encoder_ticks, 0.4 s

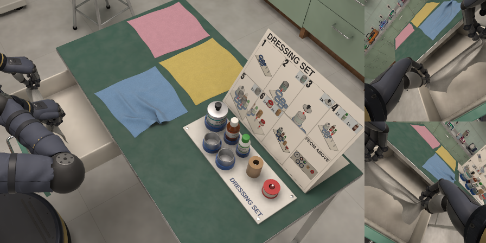R joints 72 33 -99 131 -151 92 -81, 411 -59 870, 0 1 -100, 100 4 0, 0, tips 16 45 122, 26 54 125, 5 56 124, -10 43 56, -22 42 51. L joints 74 51 -100 134 30 -74 82, 426 129 869, 0 1 -100, -98 21 0, 0, tips 17 -46 125, 22 -59 125, 2 -46 125, -12 -48 121, -27 -50 110. Torso joints 684. Base. Camera 303 -891 1895, 35 46 -82, 79 -61 0
2867,2420,923,3540,335,3091,1125,0,16,45,122,26,54,125,5,56,124,-10,43,56,-22,42,51,2887,2623,913,3569,2385,1209,2981,0,17,-46,125,22,-59,125,2,-46,125,-12,-48,121,-27,-50,110,684,0,0,2048

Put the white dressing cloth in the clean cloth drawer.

2812,2405,869,3546,251,3103,1169,0,18,69,109,20,39,119,5,45,118,-10,42,56,-22,42,50,2816,2628,877,3586,2278,1204,3021,0,19,-78,108,20,-44,118,5,-39,120,-12,-48,121,-27,-51,109,685,0,0,2048
